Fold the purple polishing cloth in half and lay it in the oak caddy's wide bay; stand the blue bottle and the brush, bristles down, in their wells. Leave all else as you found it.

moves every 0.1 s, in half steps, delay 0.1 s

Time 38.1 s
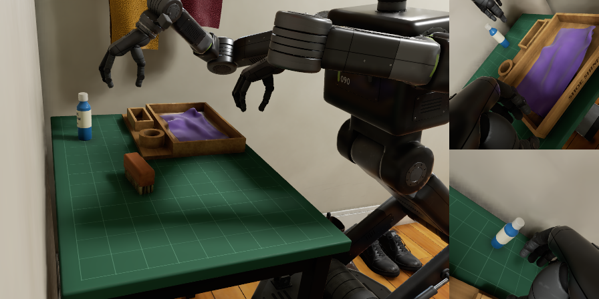C523 R434567513501600501404501471056t515511624i521582626m504583626r488583622l472584610e501555571 L525573509500600500600500500032t515477624i521430626m504430625r487429622l472428610e535521428

R416492434499512503500
R428500444499510503500
R447510458499510503500
R470512478
hold
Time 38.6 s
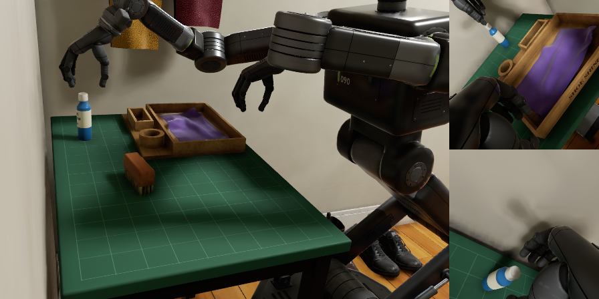C523 R419566501501600500402501479056t515511624i521582626m504583626r488583622l472584610e495550553 L525573509500600500600500500032t515477624i521430626m504430625r487429622l472428610e535522428

hold
hold
hold
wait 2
R501498502 L504500500
hold
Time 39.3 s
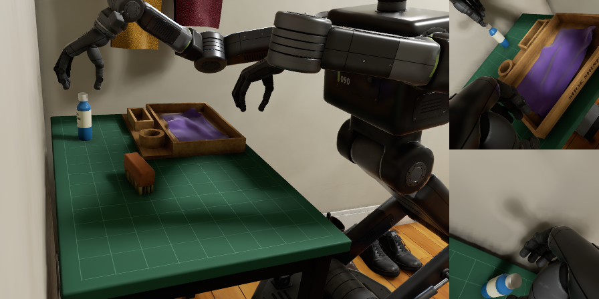C523 R418567501500600500402500479056t515511624i521582626m504583626r488583622l472584610e495550553 L525573509500600500600500500032t515477624i521430626m504430625r487429622l472428610e535522428

L504500500
hold
hold
R504518500t500501500i500499500m500499500r500499500l500499500
R504536500t500503500i500498500m500497500r500497500
R503558501t501505500m500499500l500498500
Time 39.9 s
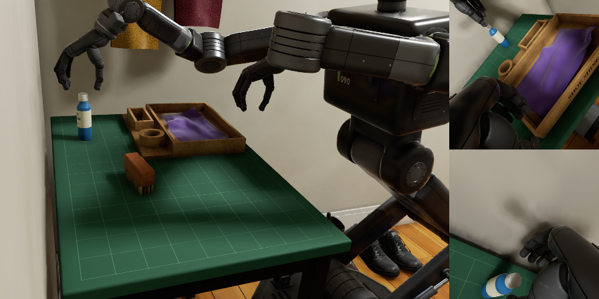C523 R418570501500600500402500479054t515512624i521582626m504582626r488582622l473583610e496552554 L525573509500600500600500500032t515477624i521430626m504430625r487429622l472428610e535521429

R503564501t501510499i500496499m500498499r500497500l500498500
R505564502t500501500i500499500
R504550500t500504500i500496500m500496500e510518522
R504530498t500497500i500499500m500499500
hold
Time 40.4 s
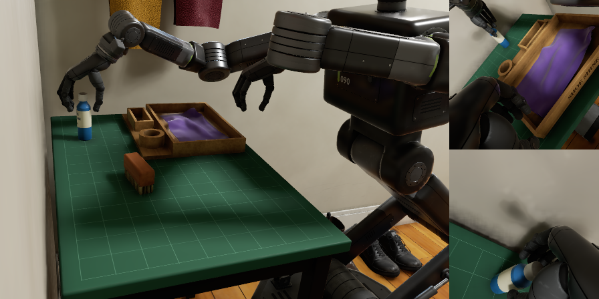C523 R419583502500600500402500479044t515518624i521577625m504578625r488579622l473581610e498557556 L525573509500600500600500500032t515477624i521430626m504430625r487429622l472428610e535521429

Ri500501500
Rt500502500i500497500m500497500r500497500l500499500
Rt500504500i500495500m500495500r500495500l500497500
Rt500504500r500495500l500497500
Rt500504500i500495500m500496500r500494500l500497500
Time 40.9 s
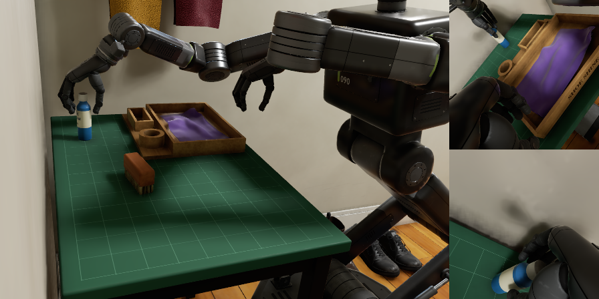C523 R419583502500600500402500479039t515520624i521573625m504574625r488574622l472578610e498557556 L525573509500600500600500500032t515477624i521430626m504430625r487429622l472428610e535521429

Ri500496500m500496500r500494500l500497500
Rt500503500i500496500m500496500r500494500l500497500
Rt499503500i500496500m500496500r500494500l500496500
Rt499503500i500496500m500496500r500494500l500496500
Rt500504500i500496500m500496500r500494500l500496500
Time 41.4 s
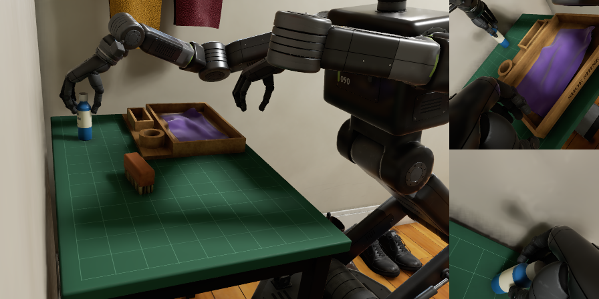C523 R419583502500600500402500479029t515523624i521567625m504568625r488564622l472573610e498557556 L525573509500600500600500500032t515477624i521430626m504430625r487429622l472428610e535521429

Rt500499500i501500500m501500500r500497500l500495500
Rt501506499i500498500m500499500r500500499l500493500
Rt501513497i500494498m500498499
Rt501517496i499491498m500496499r500501500
Rm500495498
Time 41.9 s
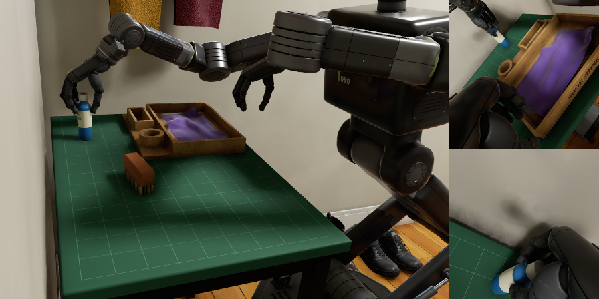C523 R419583502500600500402500479026t515526624i521566625m504568625r488563621l472565610e498557556 L525573509500600500600500500032t515477624i521430626m504430625r487429622l472428610e535521429

Rt501515496i499490497m500494498r500498500l500498500
Rt501515496i500489497m500493498
Rl500498500
Rt501516496
R504488500
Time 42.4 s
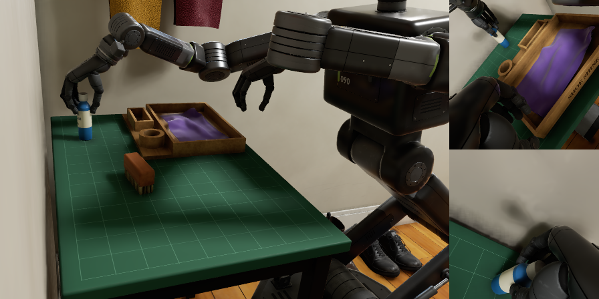C523 R419583502500600500402500479025t515526624i522566625m503568625r488561621l472563610e498557556 L525573509500600500600500500032t515477624i521430626m504430625r487429622l472428610e535521429

R508468498
R525448495500500500500
R554440491
R582448487
R599466484
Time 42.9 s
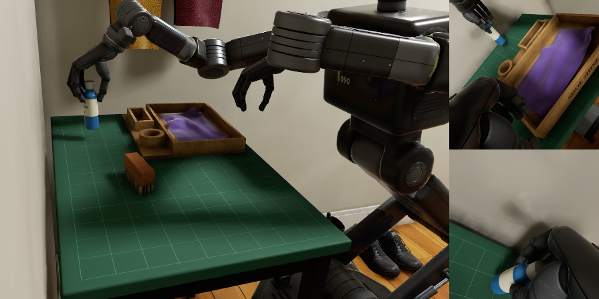C523 R430571500499600500402499479026t515526624i522566625m503568625r488561621l472563610e498556559 L525573509500600500600500500032t515477624i521430626m504430625r487429622l472428610e535521429

R601482485
R605488483
R605490483
R603494484
R590500485
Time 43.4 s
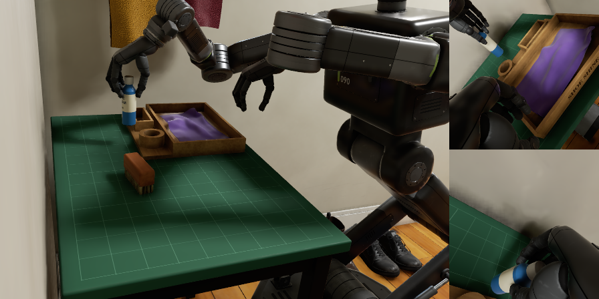C523 R453568498499600500402499479026t515526624i522566625m503567625r488561621l472563610e501560564 L525573509500600500600500500032t515477624i521430626m504430625r487429622l472428610e535521429

R571508488e513510523
R547510490e510506522
R522506495
R507502496
hold
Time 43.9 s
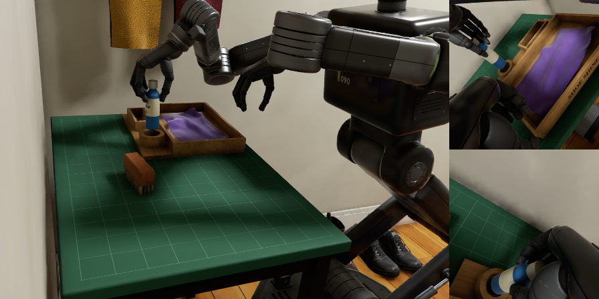C523 R463569497500600500402500479026t515526624i522566625m503567625r488561621l472563610e502562565 L525573509500600500600500500032t515477624i521430626m504430625r487429622l472428610e535521429

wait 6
R503504496
R502508495
R502520495501500502500
R501530497
R502540499
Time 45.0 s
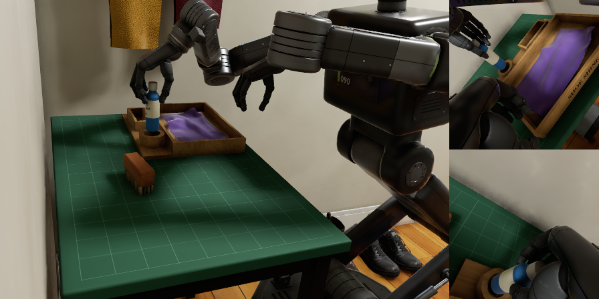C523 R463573496499600500402499479026t515526624i522566625m503567625r488561621l472563610e503563565 L525573509500600500600500500032t515477624i521430626m504430625r487429622l472428610e535521429

R502540499
R502534499i499493498m501492497r500498499l500499500
R502528499t499507499i499497500m501497500l500498500
R502518499t499504499m500498500l500497500
Ri500498500m500498501r500499500
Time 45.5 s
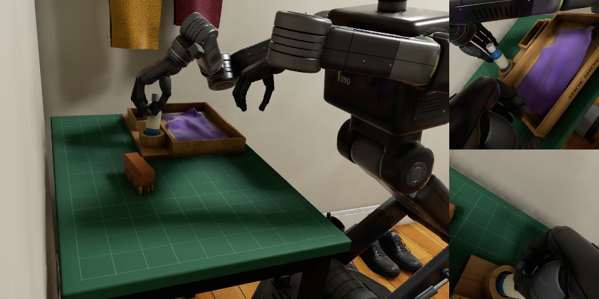C523 R463580496499600500402499479000t518543620i520556623m504561624r488561621l472561610e505567567 L525573509500600500600500500032t515477624i521430626m504430625r487429622l472428610e535521429

Rt498503499i500496499m500496500l500497500
hold
Rt499504499i500496499m500496499l501498500
Ri500495499l501498500
Rt499505499m500497499
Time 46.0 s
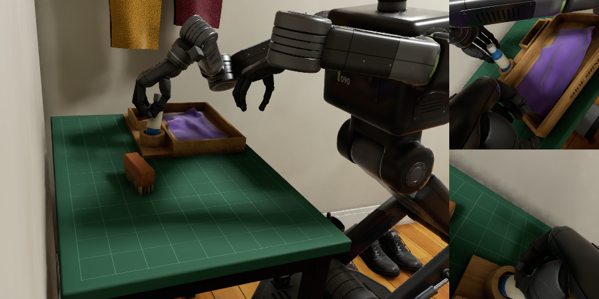C523 R463580496499600500402499479000t518544620i521555624m504558624r488560621l472558610e505567567 L525573509500600500600500500032t515477624i521430626m504430625r487429622l472428610e535521429

Ri500494498m500497499l500498500
Rt499505498
Rt500506498m500497500l500498500
Ri499494498
Rt500505498
R503502496t499500500i500497499m500501500l500502500
R504502495t498490503i501505501m500506501r500502501l500505499
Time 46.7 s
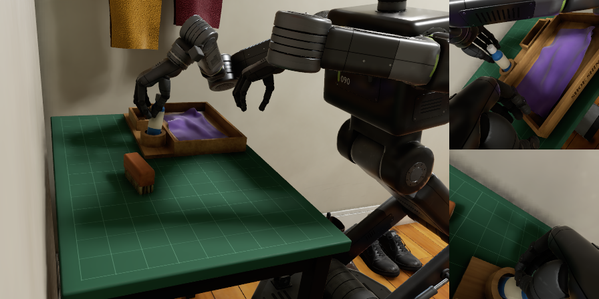C523 R463580496499600500402499479000t517544621i521555624m504556624r488560621l473555610e505567567 L525573509500600500600500500032t515477624i521430626m504430625r487429622l472428610e535521429

R503502494t498486503i501508501m500508501r500504501l499509500
R503502494i500507501r500503500l499509500
Rt499485501i500509500m500508500r500507500l499511500
Rt500485500i500512500m500512500r500509500l501512500
Rt500484500i500516500m500516500r500510500l501513500
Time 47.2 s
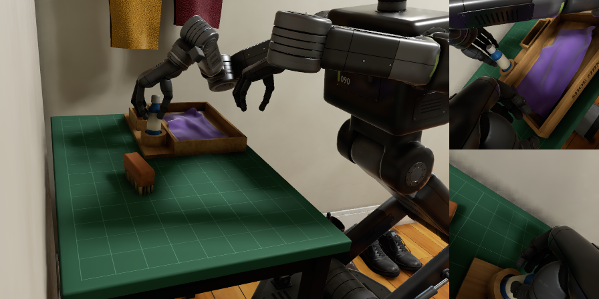C523 R463580495499600500402499479034t515521624i521571625m504571625r488570622l472573609e505567566 L525573509500600500600500500032t515477624i521430626m504430625r487429622l472428610e535521429

Ri500512500r500511500l501510500
Ri500507500r500509500l500508500
Rm500502500r500506500
hold
hold
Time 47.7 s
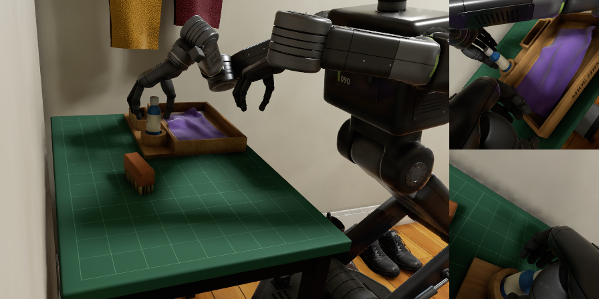C523 R463580495499600500402499479051t515513624i521580625m504580625r488581622l472583609e505567566 L525573509500600500600500500032t515477624i521430626m504430625r487429622l472428610e535521429

hold
hold
hold
hold
hold
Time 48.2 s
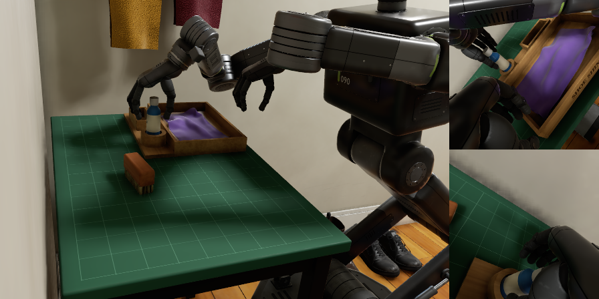C523 R463580495499600500402499479052t515513624i521580625m504580625r488581622l472583609e505567566 L525573509500600500600500500032t515477624i521430626m504430625r487429622l472428610e535521429

hold
hold
hold
hold
hold
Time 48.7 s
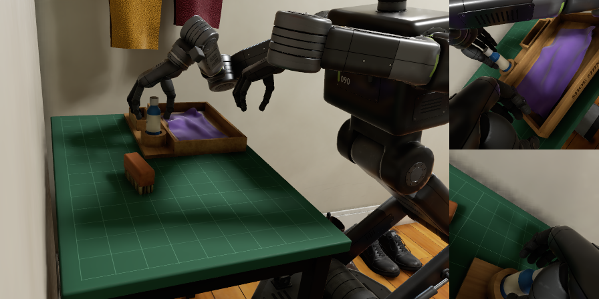C523 R463580495499600500402499479052t515513624i521580625m504580625r488581622l472583609e505567566 L525573509500600500600500500032t515477624i521430626m504430625r487429622l472428610e535521429

hold
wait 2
R503500469500494500500
R504502436500486500500m500501500
R504502404502480499500
R502504387500478500500
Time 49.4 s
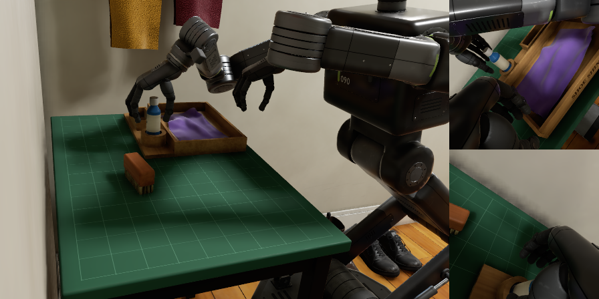C523 R464580485500600501404500472052t515513624i521580625m504581625r488581622l472583609e503567558 L525573509500600500600500500032t515477624i521430626m504430625r487429622l472428610e535521429

R503502377500476500500
R503504377500476500500t500499500i500501500r500501500l500501500e488486429
R502504380500476500500
R503508382497476499500
R504516404497480499500
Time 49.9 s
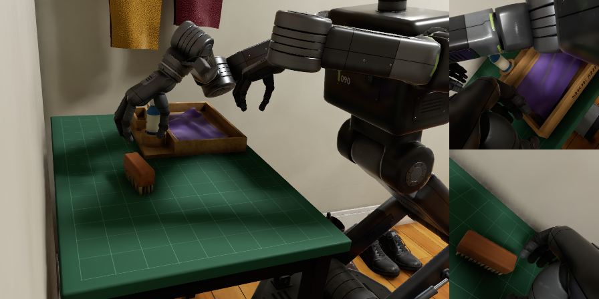C523 R464581455500600501412501453053t515513624i521581625m504581625r488581622l472584609e501564535 L525573509500600500600500500032t515477624i521430626m504430625r487429622l472428610e535521429

R503522432498486501500
R501518465
R501508486
hold
R502502499
hold
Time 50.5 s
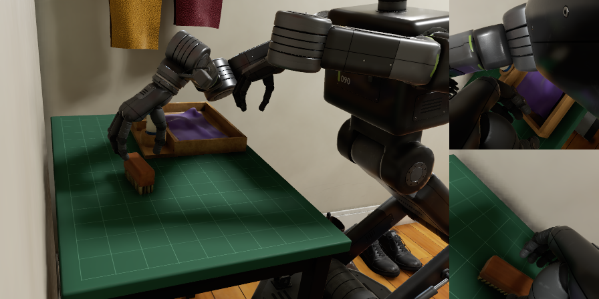C523 R465584446500600500415500447053t515513624i521581625m504581625r488582622l472584609e502564529 L525573509500600500600500500032t515477624i521430626m504430625r487429622l472428610e535521429

hold
R502516499t500501500r500498500l500498500
R500532500t500506500i500497500m500499500r500496500l500496500
R500542500t500503500i500498500m500498500r500498500l500499500
R500538500t500503500m500499500r500498500l500498500
R502526499t501509500i500495500m500497500l500499500
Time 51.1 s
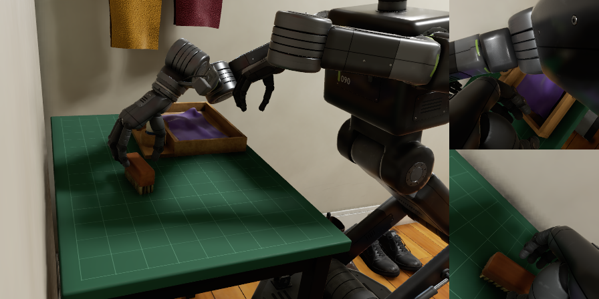C523 R464590446500600500415500447048t515516624i521579625m504580625r488579622l472581610e503567530 L525573509500600500600500500032t515477624i521430626m504430625r487429622l472428610e535521429

Rt500501500i500499500m500499500
Rt500506500i500496500m500497500
Rt499500500r500497500l500498500
Rt500503500i500495500m500495500r500495500l500496500
Rt500503500i500495500m500495500r500495500
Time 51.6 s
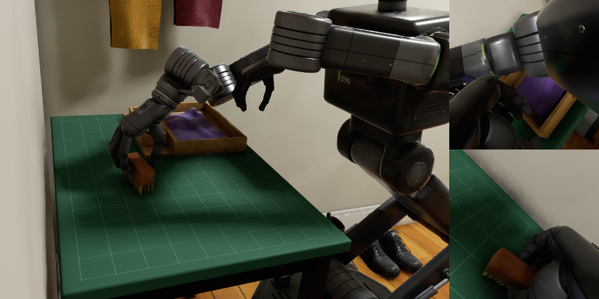C523 R464592447500600500415500447037t515522624i521574625m504575625r488575622l472578609e504568530 L525573509500600500600500500032t515477624i521430626m504430625r487429622l472428610e535521429

Ri500495500m500495500r500495500l500496500
Rt500503500i500495500m500495500r500495500l500496500
R502502499t500503500i499500500m500495500r500495500l500496500
Rt500499500i500501500m500495500r500495500l500495500
Rt500504499i500497499m500500499r500499500l500493500
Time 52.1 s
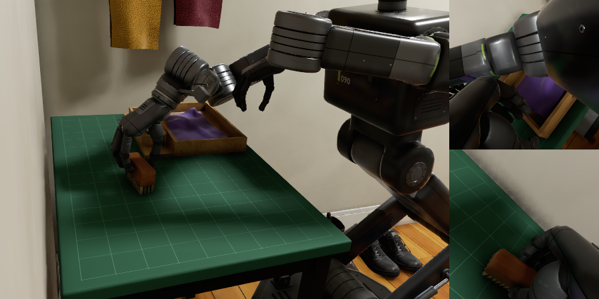C523 R464592447500600500415500447031t515524625i521570626m504569625r488569622l472572609e504568530 L525573509500600500600500500032t515477624i521430626m504430625r487429622l472428610e535521429

Rt501511497i500493498m500499499r500499500
Rt501518496i500490498m500498499r500498499
Rt501517496m500496499
hold
Ri499490498
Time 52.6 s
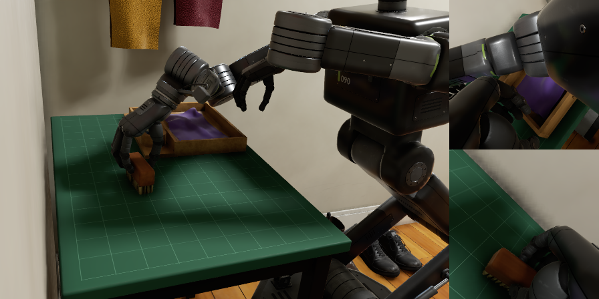C523 R464592447500600500415500447028t516526624i521569625m504569625r487568622l472566610e504568530 L525573509500600500600500500032t515477624i521430626m504430625r487429622l472428610e535521429

hold
hold
R501474497
R501444497
R501410497e475456505
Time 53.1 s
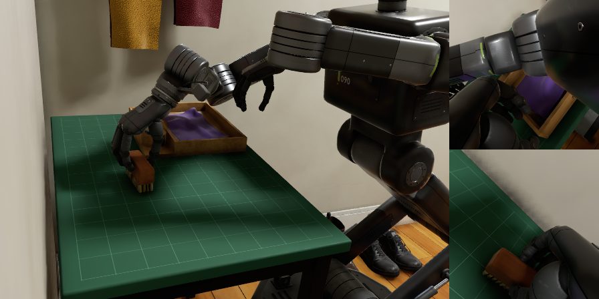C523 R464587447500600500415500447028t516526624i521569626m504569625r487568622l472566610e503566529 L525573509500600500600500500032t515477624i521430626m504430625r487429622l472428610e535521429

R503396501e474446503
R501386506e474440503
R500388516
R495404541500502500500t499516496
R490422569
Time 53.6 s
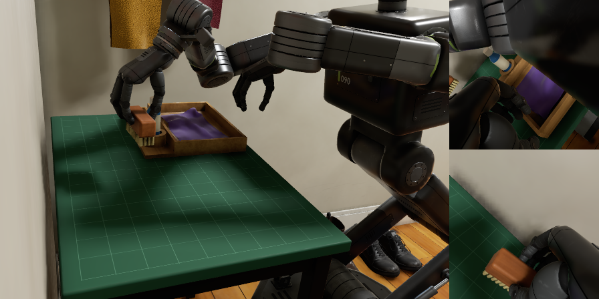C523 R464561450500600500415500448028t516526624i521569626m504569625r487568622l472566610e497552528 L525573509500600500600500500032t515477624i521430626m504430625r487429622l472428610e535521429

R488452594500504500500
R486476606502504499500
R484496612502504499500
R485500613502504499500
R487500612500504500500
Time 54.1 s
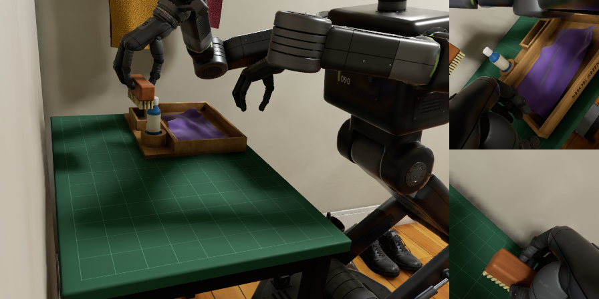C523 R459555476500600500413500450028t515526624i521569626m504569625r487568622l472566610e496553547 L525573509500600500600500500032t515477624i521430626m504430625r487429622l472428610e535521429

R486500611500504500500e519506613
R484500612500504500500
R485500613502506499500
R485502613
R486502611500504500500
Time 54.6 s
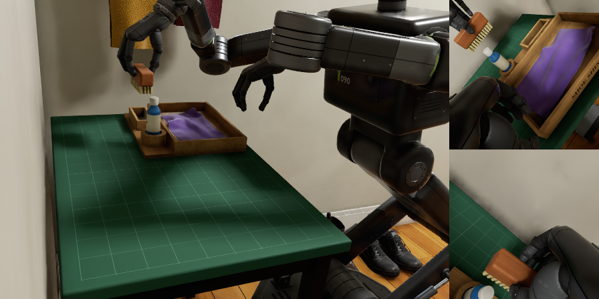C523 R455555505500600500411500454028t515526624i521569626m504569625r487568622l472566610e501554570 L525573510500600500600500500032t515477624i521430626m504430625r487429622l472428610e536521429

R485506609500504500500
R486514604500504500500
R488538591502504499500
R491560576
R495580549
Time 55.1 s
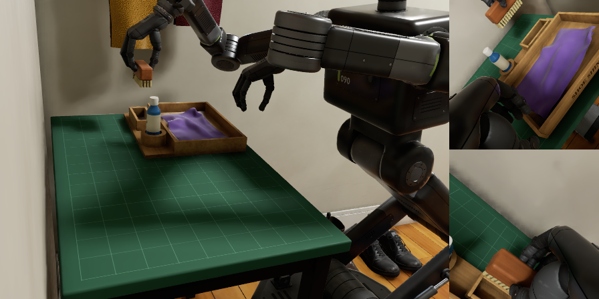C523 R451561529500600500410500457028t515526624i520569626m504569625r487568622l472566610e511555590 L525573510500600500600500500032t515477624i521430626m504430625r487429622l472428610e536521429

R497588527
R499584507
R502566499501502502500
R503538496
hold
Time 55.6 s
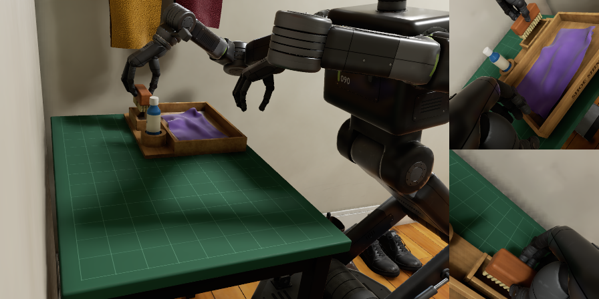C523 R450579533500600500410500457028t515526624i520569626m504569625r487568622l472566610e519561596 L525573509500600500600500500032t515477624i521430626m504430625r487429622l472428610e536521429

hold
hold
R499504498501500493500
R498510496501502486500
R495520496500502484500
R497530495500502488500
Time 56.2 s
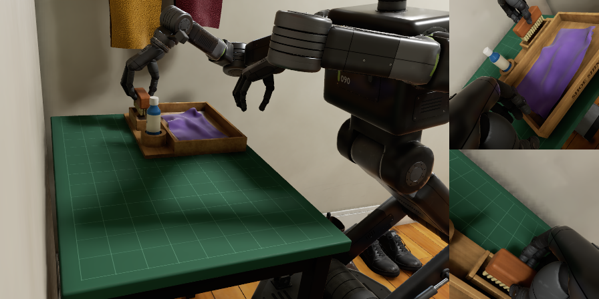C523 R449581533508600501409508458028t515526624i520569626m504569625r487568622l472566610e517561594 L525573509500600500600500500032t515477624i521430626m504430625r487429622l472428610e536521429

R498538496501502493500
R501542497
R501538497
R502530499
R501516497
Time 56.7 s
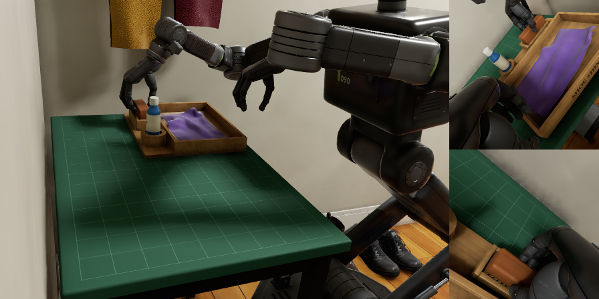C523 R449589533510599501409509459028t515525624i520569625m504569625r487568621l472566610e519564593 L525573509500600500600500500032t515477624i521430626m504430625r487429622l472428610e536521429

hold
hold
Rt499512497i500493498m500498499r500499500
Rt500504499i500498499m500499500
Rt500499500i500501500m500501500r500501500l500501500
Ri500502500m500502500r500502500l500502500
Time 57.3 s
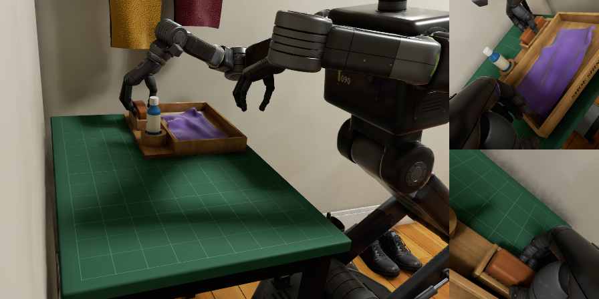C523 R449589533510600501409509459030t515524624i520569625m504569625r487568621l472566610e519564593 L525573509500600500600500500032t515477624i521430626m504430625r487429622l472428610e536521429

Rt500499500i500502500m500503500r500503500l500503500
Rt500499500i500504500m500503500r500503500l500503500
Rt500495500i500508501m500506501r500506500l500507500
Rt500494500i500509501m500508501r500506500l500510500
Rt500496500i500509501m500508501
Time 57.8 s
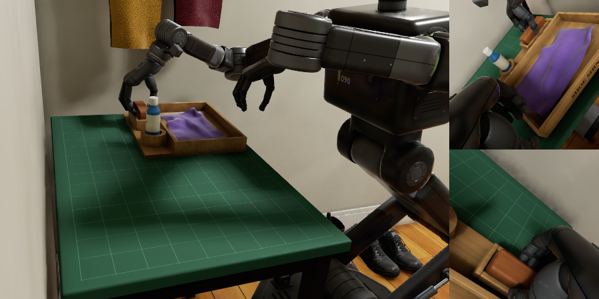C523 R449590533510600501409509459038t515520624i521572625m504573625r487574622l472573610e519564593 L525573510500600500600500500032t515477624i521430626m504430625r487429622l472428610e536521429

Rm500507501
R502500499t500499500i500501500m500508501r500502500l501503500
R504482498t500496500i500502500m500512501r500505500l501505500
R507454496t500497500i500500499m500504500r500503500l500503500
R518426492t500493500i500505500m500503500r500507500l500504500
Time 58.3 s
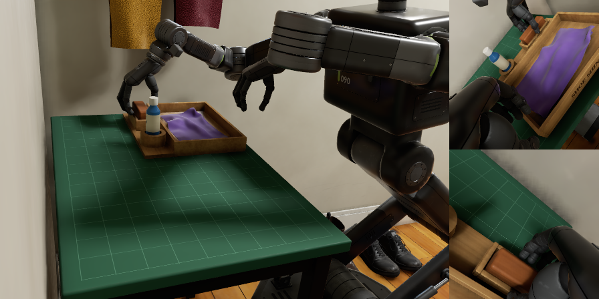C523 R449588533510599501409510459052t515515624i521580626m504585625r487580622l473582610e518563593 L525573510500600500600500500032t515477624i521430626m504430625r487429622l472428610e535521429

R533410489t500496500i500503500m500498500r500503500
R550408486t500494500i500505500m500502500r500505500l500505500
R558414484
R556432485r500503500
R545448487
